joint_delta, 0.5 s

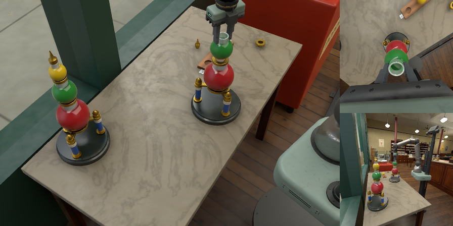R joints -12 10 -2 101 0 69 25, 485 78 342, 0 0 -100, -27 -96 0, 38. Torso joints 438. Base. Camera -106 814 1085, 49 -41 -77, -67 -74 -3

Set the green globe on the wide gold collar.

R500506500515500479500490 B500500500
